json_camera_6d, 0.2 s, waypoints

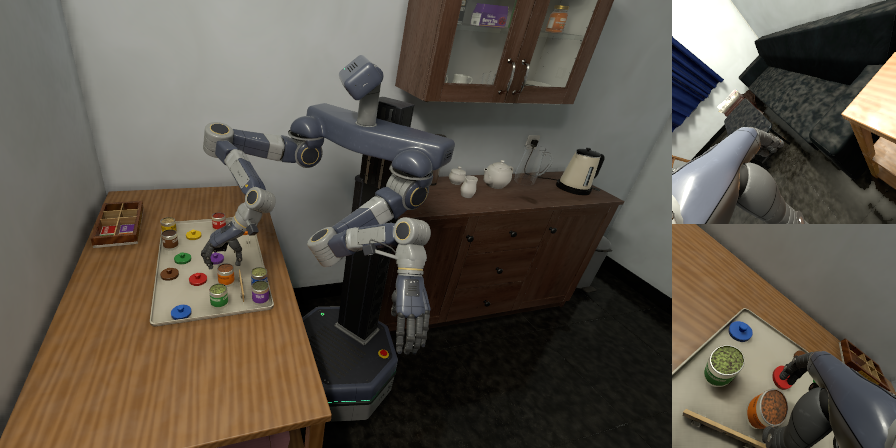R -345 121 1188, -9 86 51, -97 4 -24, 65, tips 15 7 124, 23 86 125, 7 87 125, -10 40 66, -22 39 59. L 150 254 924, -9 86 51, -2 -51 86, 96, tips 15 12 123, 21 -106 124, 4 -106 125, -13 -107 122, -28 -104 102. Base. Camera 817, 9 -86 -50
{"right": {"position": [-0.345, 0.121, 1.188], "rotation": [0.224, 0.512, -0.829, -0.971, 0.041, -0.237], "gripper": 0.065, "thumb": [0.015, 0.007, 0.124], "index": [0.023, 0.086, 0.125], "middle": [0.007, 0.087, 0.125], "ring": [-0.010, 0.040, 0.066], "little": [-0.022, 0.039, 0.059]}, "left": {"position": [0.150, 0.254, 0.924], "rotation": [-0.995, -0.068, -0.066, -0.022, -0.513, 0.858], "gripper": 0.096, "thumb": [0.015, 0.012, 0.123], "index": [0.021, -0.106, 0.124], "middle": [0.004, -0.106, 0.125], "ring": [-0.013, -0.107, 0.122], "little": [-0.028, -0.104, 0.102]}, "base": [0.000, 0.000, 0.000]}

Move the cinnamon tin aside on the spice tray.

{"right": {"position": [-0.343, 0.124, 1.188], "rotation": [0.236, 0.515, -0.824, -0.968, 0.051, -0.246], "gripper": 0.064, "thumb": [0.015, 0.007, 0.124], "index": [0.024, 0.086, 0.125], "middle": [0.007, 0.087, 0.125], "ring": [-0.010, 0.040, 0.066], "little": [-0.021, 0.039, 0.059]}, "left": {"position": [0.150, 0.254, 0.924], "rotation": [-0.995, -0.068, -0.066, -0.022, -0.513, 0.858], "gripper": 0.096, "thumb": [0.015, 0.012, 0.123], "index": [0.021, -0.106, 0.124], "middle": [0.004, -0.106, 0.125], "ring": [-0.013, -0.107, 0.122], "little": [-0.028, -0.104, 0.102]}, "base": [0.000, 0.000, 0.000]}
